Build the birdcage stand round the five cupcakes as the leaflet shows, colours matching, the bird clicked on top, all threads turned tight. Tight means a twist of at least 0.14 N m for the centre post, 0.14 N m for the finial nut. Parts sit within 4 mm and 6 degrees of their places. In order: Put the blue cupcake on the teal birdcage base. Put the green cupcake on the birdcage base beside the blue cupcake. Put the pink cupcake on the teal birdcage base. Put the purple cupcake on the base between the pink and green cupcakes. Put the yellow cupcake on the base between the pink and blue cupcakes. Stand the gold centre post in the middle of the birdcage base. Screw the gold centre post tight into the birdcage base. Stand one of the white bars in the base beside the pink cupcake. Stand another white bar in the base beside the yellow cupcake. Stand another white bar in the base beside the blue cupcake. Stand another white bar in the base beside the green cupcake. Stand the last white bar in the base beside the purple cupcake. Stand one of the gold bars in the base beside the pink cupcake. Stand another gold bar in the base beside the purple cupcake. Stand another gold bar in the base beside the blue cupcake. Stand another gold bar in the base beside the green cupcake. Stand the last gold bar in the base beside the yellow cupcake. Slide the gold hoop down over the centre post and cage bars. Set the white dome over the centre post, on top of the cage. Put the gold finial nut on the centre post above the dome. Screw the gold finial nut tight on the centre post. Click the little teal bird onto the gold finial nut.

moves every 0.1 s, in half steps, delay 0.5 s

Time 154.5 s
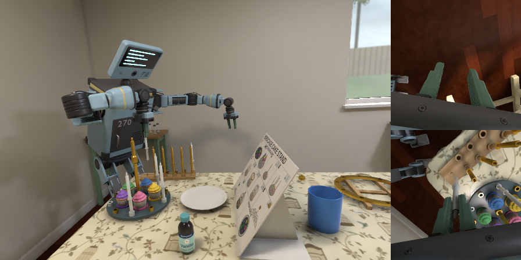C511 R428558520500600501584500446010e375508463 L572582666511599500577491437039e492519687

R481540427500494500500
R488556458
R496550482
R500536496
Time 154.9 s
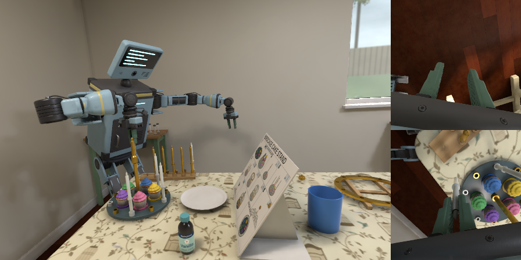C511 R418561500500600501587500451010e353511457 L572582665511599500577491437039e492519687

R500518500
hold
hold
hold
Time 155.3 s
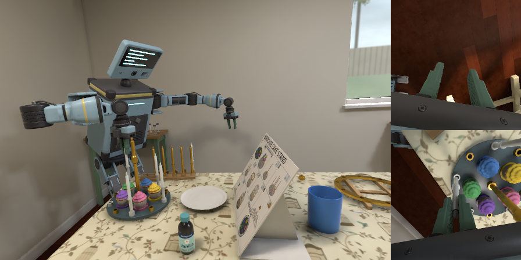C511 R414569484500600501589501455010e341516457 L571582665511599501577491437039e492519687

hold
R498500499
R498502499
R500504500
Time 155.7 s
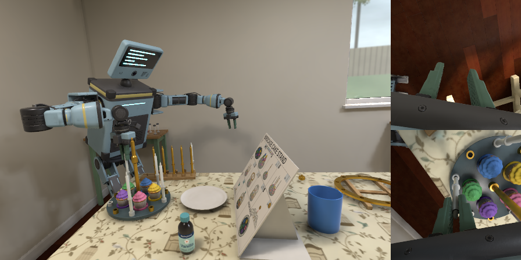C511 R414574483500600501589501455010e340518457 L572582666511599500577491437039e492519687

R499508502
R499508502
R500510500
R500510500
R500512500
R500512500
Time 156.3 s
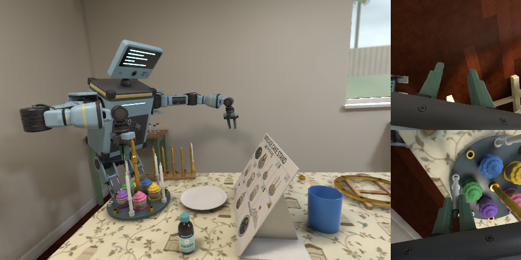C511 R414575483500600501589500455010e340518457 L572582666511599500577491437039e492519687

R500512500
R500510500
R500510500
hold
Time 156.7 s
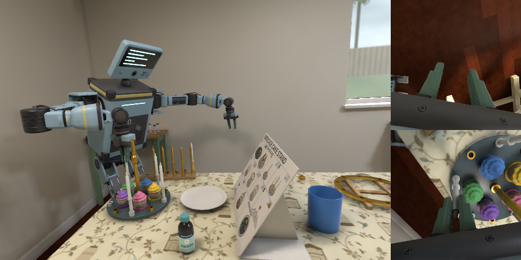C511 R414578483500600501589500455010e340519457 L572582666511599500577491437039e492519687

R500502500
hold
hold
R500500500500500500516
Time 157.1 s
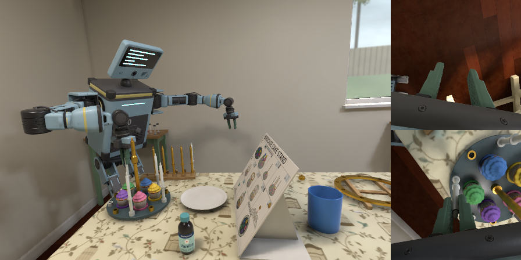C511 R414580483500600501589501455010e340520457 L572582666511599500577491437039e492519687

hold
hold
hold
hold
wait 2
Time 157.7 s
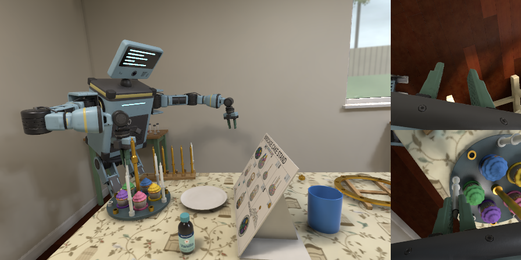C511 R414580483500600501589500455011e340520457 L572582666511599500577491437039e492519687

hold
hold
R500476500
R500450500
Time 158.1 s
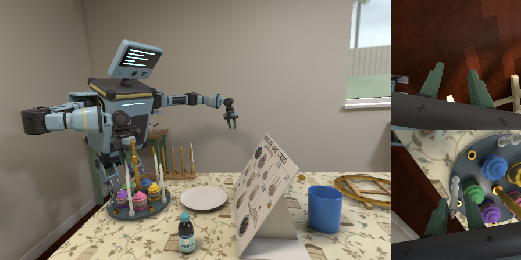C511 R414580483500600501589501455026e340520457 L572582666511599500577491437039e492519687

R502426501e503466499
R509414505500500500508e512460499
R531416518e538462499
R556430531
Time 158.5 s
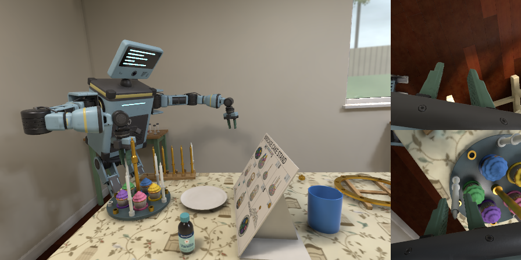C511 R414580483500600501589501455026e340520457 L572582666511599500577491437039e492519687

R578458542
R589482550
R592500553
R592508553
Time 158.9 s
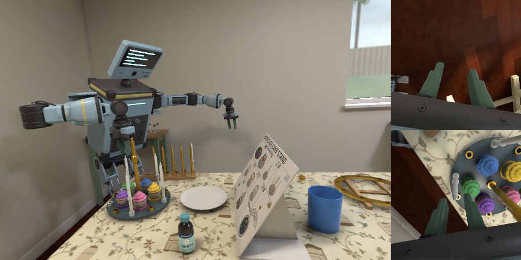C511 R414566483500600501589500455031e341514457 L571582666511599500577491437039e492519687

R594512554e602498534
R595512552498500499500e598494541
R593512551
R594510554
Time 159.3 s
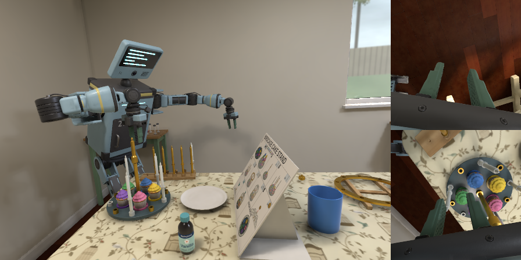C511 R432556493500600501589501455034e365509459 L572582666511599501577491437039e492519687

R592512553
R593512551
R593512551
R592516553
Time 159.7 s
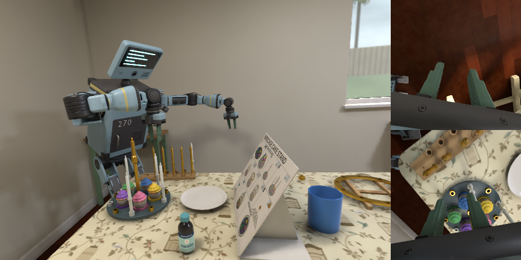C511 R449558503499600500589501455034e382509465 L571582666511599501577492437039e492519687

R585530550
R575548542
R548568524
R518580509
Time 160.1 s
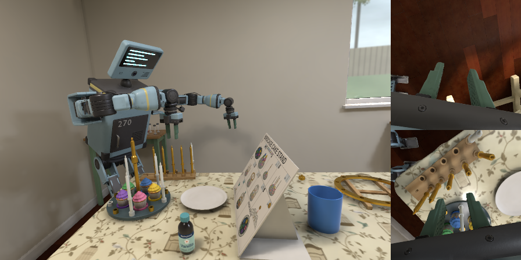C511 R472560516499600500589500455034e406510483 L572582666511599501577491437039e492519687

R503570499
R499548497
R498526499
hold
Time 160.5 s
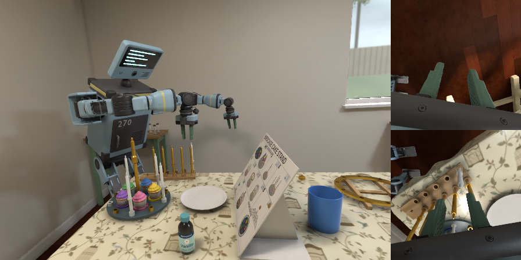C511 R488566526500600500589500455034e416513496 L572582666511599501577491437039e492519687

R500500500
hold
hold
R499498497
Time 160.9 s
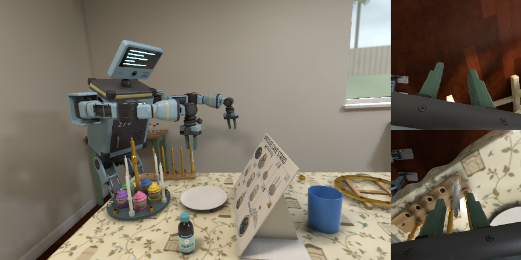C511 R490581527500600500589500455034e418521499 L572582665511599501577491437039e492519687

R498496495500500500466
hold
hold
hold
hold
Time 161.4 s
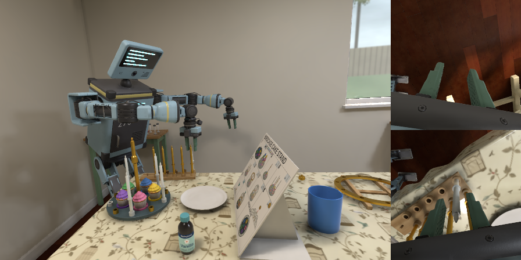C511 R490581527500600499589499455034e418521498 L572582666511599500577491437039e492519687

hold
R500476500
R500450500
R500422500
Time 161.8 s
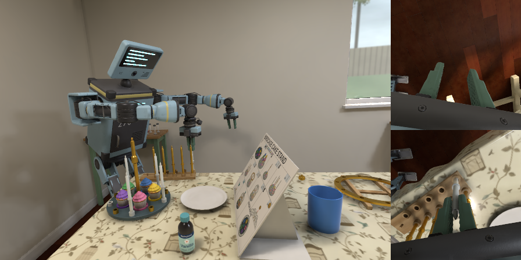C511 R490581526500600499589499455010e417521498 L572582666511599500577491437039e492519687

R500408500
R501396498
R501392498
R499390497
R493394492
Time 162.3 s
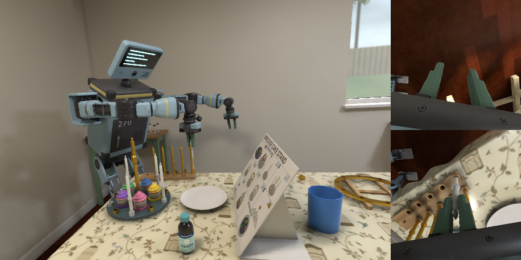C511 R490574526500600499589499455010e417518498 L572582665511599500577491437039e492519687

R472406475
R453422456
R434446440e444466434
R423468432e429464424
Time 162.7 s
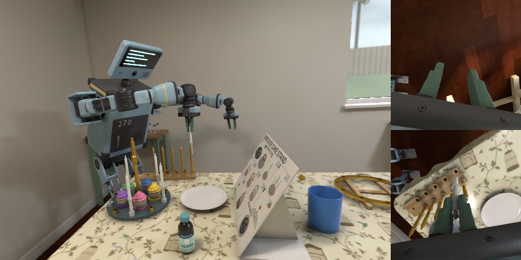C511 R490551526500600500589500455010e417507498 L572582666511599500577491437039e492519687

R419486430e423478423
R417500429e423498427
R418502427
R418506427
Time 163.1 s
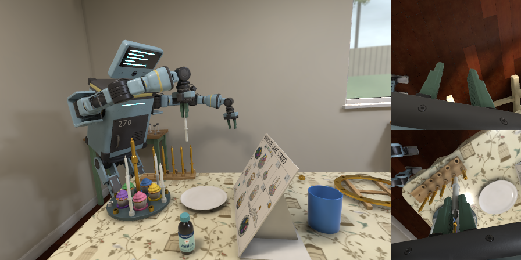C511 R483532520501600500589499455010e413497495 L572582666511599500577491437039e492519687

R418506427
R420502428
R419504430499498502500
R419504430
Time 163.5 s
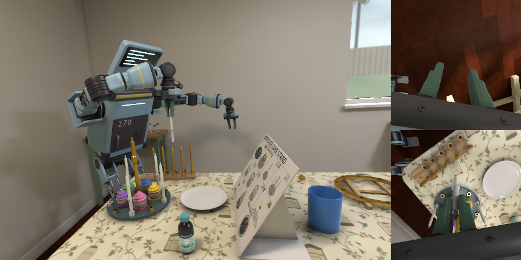C511 R463530502501600500589499455010e392493475 L572582666512599500577491437039e492519687

R418504427e412510471
R418504427e411510477
R419502430e412512483
R419502430e414514488
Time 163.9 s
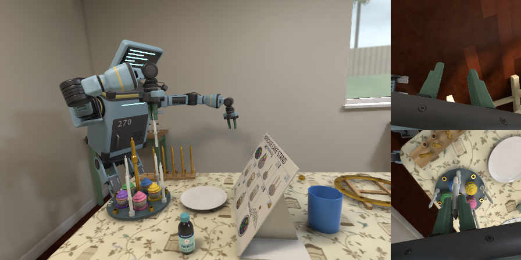C511 R448531488500600500589500455010e378495466 L572582666511599500577491437039e492519687

R420508428
R420514428
R426530433
R433550442
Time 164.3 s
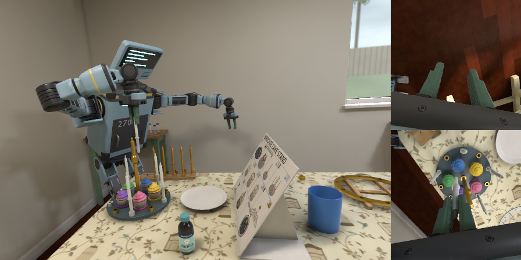C511 R428532471500600500590500456010e354499459 L572582666511599500577491437039e492519687

R453574460
R473592478
R490604493e479524503
R498606499e486526502
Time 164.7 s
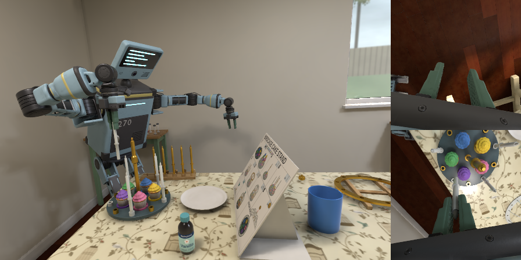C511 R413534458500600500590500456010e341502458 L572582666511599500577491437039e492519687

R500594500e493530501
R499580502
R500558500
R500538500500502500500
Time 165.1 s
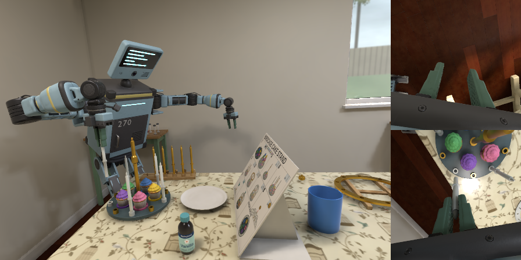C511 R404554450499600500590501456010e328511459 L572582666511599500577491437039e492519687

R500518500
hold
hold
hold
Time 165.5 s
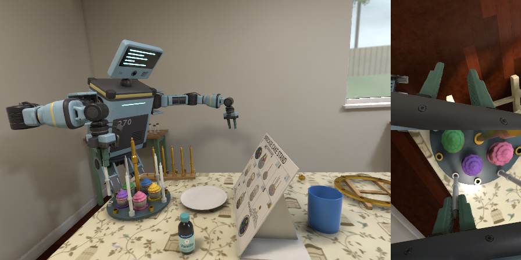C511 R404571450499600500590500456010e327515459 L572582665511599500577491437039e492519687

hold
R498500499
R497502501
R499504502
R500506500
R500506500
R500508500
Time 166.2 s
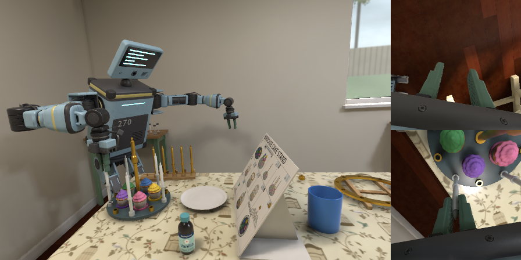C511 R404574450500600500589500455010e326517459 L572582666511599500577491437039e492519687

R500510500
R500512500
R500512500
R500512500
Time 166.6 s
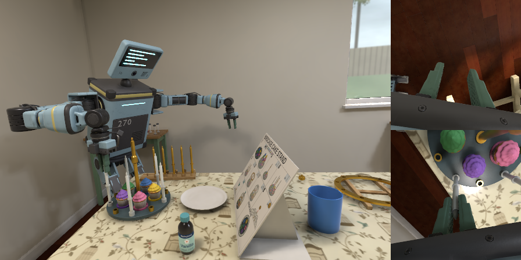C511 R403575450500600500589500455010e326517459 L572582666511599500577491437039e492519687

R500510500
R500510500
R500508500
R500506500
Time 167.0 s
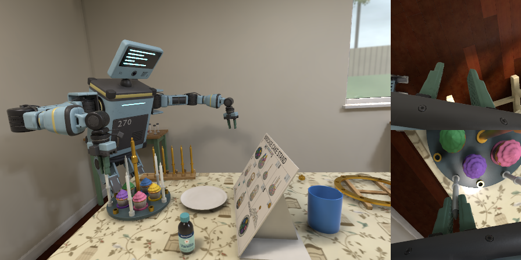C511 R403578450500600500589500455010e326518459 L572582666511599500577491437039e492519687

hold
R500500500
hold
R500500500500500500516
